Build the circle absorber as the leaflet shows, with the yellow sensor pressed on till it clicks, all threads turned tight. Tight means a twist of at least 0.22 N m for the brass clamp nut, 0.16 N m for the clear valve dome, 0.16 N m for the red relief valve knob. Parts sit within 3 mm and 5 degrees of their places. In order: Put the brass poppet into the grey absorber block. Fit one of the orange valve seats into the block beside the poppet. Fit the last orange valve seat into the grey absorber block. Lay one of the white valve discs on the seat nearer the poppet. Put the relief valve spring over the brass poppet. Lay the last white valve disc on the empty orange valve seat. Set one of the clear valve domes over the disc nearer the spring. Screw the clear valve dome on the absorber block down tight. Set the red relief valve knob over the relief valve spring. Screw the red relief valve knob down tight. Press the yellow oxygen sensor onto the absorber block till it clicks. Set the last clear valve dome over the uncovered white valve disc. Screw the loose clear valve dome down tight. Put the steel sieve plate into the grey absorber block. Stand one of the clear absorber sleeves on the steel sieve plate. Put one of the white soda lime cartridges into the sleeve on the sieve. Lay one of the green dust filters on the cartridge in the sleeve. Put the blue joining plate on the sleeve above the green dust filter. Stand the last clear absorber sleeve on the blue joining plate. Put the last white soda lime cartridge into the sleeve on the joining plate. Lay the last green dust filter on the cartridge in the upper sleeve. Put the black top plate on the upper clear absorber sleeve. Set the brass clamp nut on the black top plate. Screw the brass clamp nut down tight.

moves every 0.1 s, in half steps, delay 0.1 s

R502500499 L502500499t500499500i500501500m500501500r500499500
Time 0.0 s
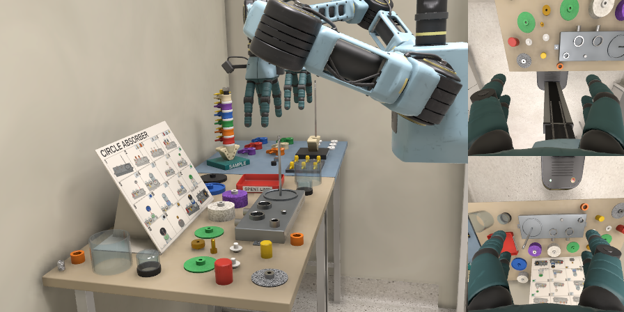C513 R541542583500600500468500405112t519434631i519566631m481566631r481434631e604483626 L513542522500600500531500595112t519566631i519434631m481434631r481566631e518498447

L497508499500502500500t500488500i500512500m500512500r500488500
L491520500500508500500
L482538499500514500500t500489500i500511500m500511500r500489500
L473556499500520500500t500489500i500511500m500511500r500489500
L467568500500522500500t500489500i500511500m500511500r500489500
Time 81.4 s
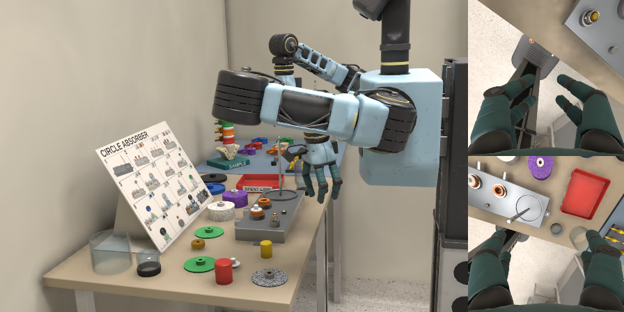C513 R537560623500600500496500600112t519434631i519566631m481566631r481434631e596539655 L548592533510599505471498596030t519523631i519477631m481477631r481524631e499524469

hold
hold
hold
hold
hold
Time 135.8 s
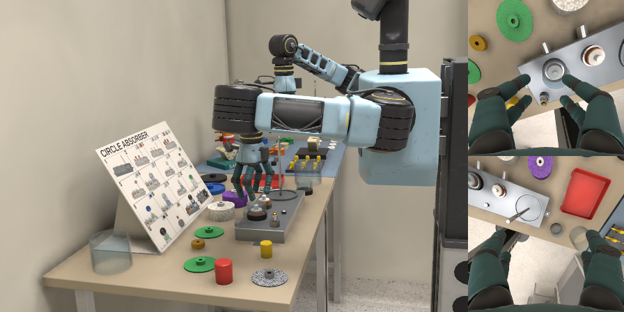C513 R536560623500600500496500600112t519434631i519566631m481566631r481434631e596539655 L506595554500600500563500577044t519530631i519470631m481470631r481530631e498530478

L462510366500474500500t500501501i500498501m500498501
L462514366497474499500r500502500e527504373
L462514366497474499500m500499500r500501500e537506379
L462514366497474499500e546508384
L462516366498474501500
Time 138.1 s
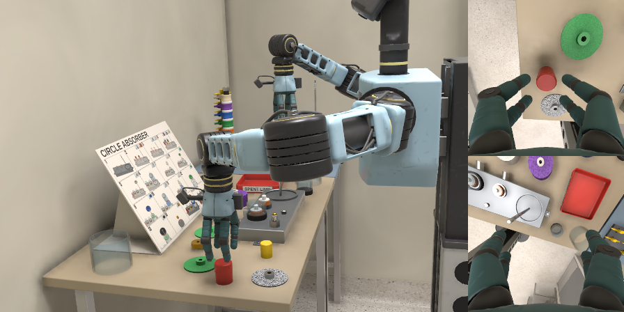C513 R536560623500600500496500600112t519434631i519566631m481566631r481434631e596539655 L486607491500600500524500597044t519530631i519470631m481470631r481530631e519538423

hold
L502512499
L502524499499500498500
L502538499
L502542499
L502538499
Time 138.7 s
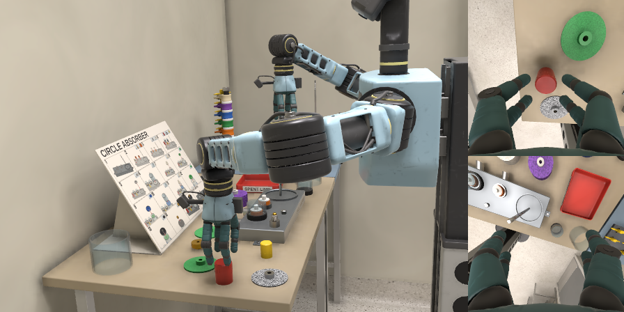C513 R536560623500600500496500600112t519434631i519566631m481566631r481434631e596539655 L486611492501600500524500597044t519530631i519470631m481470631r481530631e518539424

L503530501
hold
L502508499
hold
Lt500493500i500506500m500506500r500494500
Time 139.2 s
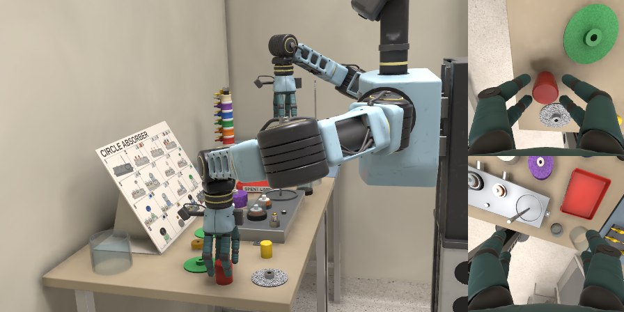C513 R536560623500600500496500600112t519434631i519566631m481566631r481434631e596539655 L486616492500600500524500597044t519530631i519470631m481470631r481530631e517541425

Lt500487500i500512500m500512500r500488500
Lt500487500i500512500r500488500
Lt500488500i500513500m500512500r500488500
Lt500494500i500506500m500505500r500495500
Lt500499500i500506500m500501500
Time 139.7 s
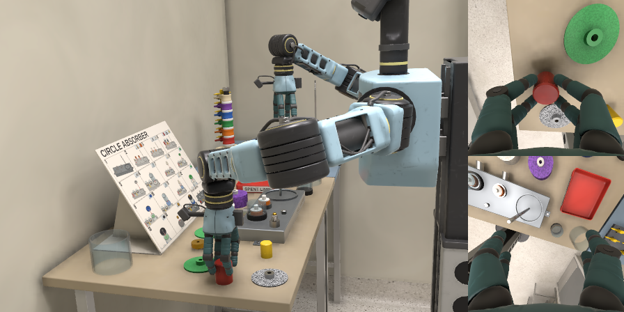C513 R536560623500600500496500600112t519434631i519566631m481566631r481434631e596539655 L486616492500600500524500597018t519516632i519482632m481482631r481518631e517541425

Lt500494497i500509496m500509497r500491497
Lt500488494i500518492m500518492r500482492
Lt500483492i500524488m500525488r500475488
L502496499m500523489
L502494499i500522489m500522490r500477489
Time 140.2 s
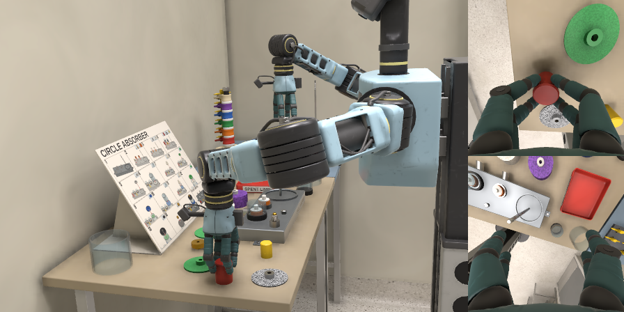C513 R536560623500600500496500600112t519434631i519566631m481566631r481434631e596539655 L486616492500600500524500597012t519514630i519485631m481484630r481516631e517541425

L502490499t499487494e503492501
L502486499t499487495e500490500
L502478499
L502474499
L502472499
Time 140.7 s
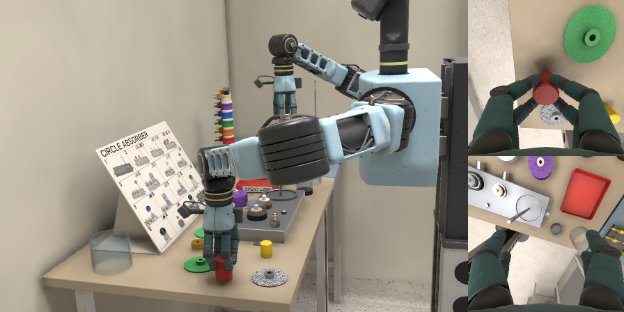C513 R536560623500600500496500600112t519434631i519566631m481566631r481434631e596539655 L486613491500600500524500597011t519513630i519485630m481485630r481516631e518539424

L503476501
L502480499
L502486499
L502490499
hold
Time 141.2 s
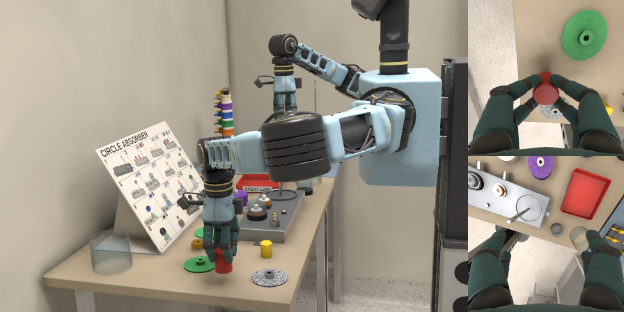C513 R536560623500600500496500600112t519434631i519566631m481566631r481434631e596539655 L486609492500600500524500597011t519513630i519485630m481485630r481516631e518538424

hold
hold
L506480508500492500500
L514460520500484500500
L531446547500474500500
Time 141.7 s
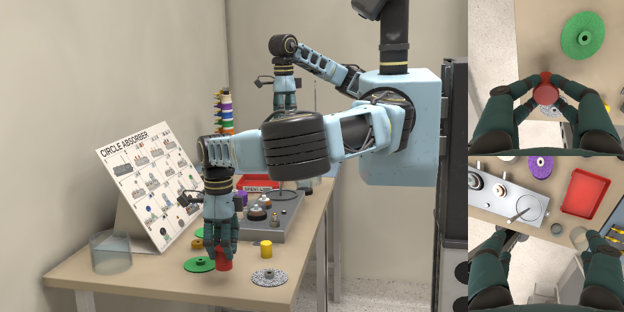C513 R536560623500600500496500600112t519434631i519566631m481566631r481434631e596539655 L487606493500600500520500598011t519513630i519485630m481485630r481516631e518537424

L547444573500466500500
L559452594500460500500e452470558
L564460605502458499500
L565468607502458499500
L567470608502458499500
